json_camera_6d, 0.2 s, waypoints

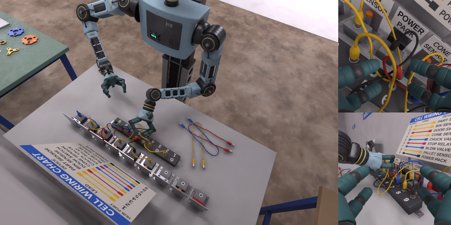R -285 -115 976, 44 72 -54, -90 34 -29, 70, tips 19 -43 129, 19 43 129, -19 43 129, -19 -43 129. L -154 116 922, -33 94 -1, -87 -32 -37, 34, tips 19 25 110, 19 -25 110, -19 -25 110, -19 25 110. Base. Camera 930, 6 -54 -84
{"right": {"position": [-0.285, -0.115, 0.976], "rotation": [0.023, -0.608, -0.794, -0.896, 0.339, -0.285], "gripper": 0.070, "thumb": [0.019, -0.043, 0.129], "index": [0.019, 0.043, 0.129], "middle": [-0.019, 0.043, 0.129], "ring": [-0.019, -0.043, 0.129]}, "left": {"position": [-0.154, 0.116, 0.922], "rotation": [0.355, 0.112, -0.928, -0.873, -0.316, -0.372], "gripper": 0.034, "thumb": [0.019, 0.025, 0.110], "index": [0.019, -0.025, 0.110], "middle": [-0.019, -0.025, 0.110], "ring": [-0.019, 0.025, 0.110]}, "base": [0.000, 0.000, 0.000]}

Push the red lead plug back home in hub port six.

{"right": {"position": [-0.285, -0.115, 0.976], "rotation": [0.023, -0.607, -0.794, -0.896, 0.339, -0.286], "gripper": 0.070, "thumb": [0.019, -0.043, 0.128], "index": [0.019, 0.042, 0.129], "middle": [-0.019, 0.043, 0.129], "ring": [-0.019, -0.043, 0.129]}, "left": {"position": [-0.163, 0.137, 0.920], "rotation": [0.362, 0.124, -0.924, -0.873, -0.302, -0.383], "gripper": 0.034, "thumb": [0.019, 0.025, 0.110], "index": [0.019, -0.026, 0.110], "middle": [-0.019, -0.026, 0.110], "ring": [-0.019, 0.025, 0.110]}, "base": [0.000, 0.000, 0.000]}
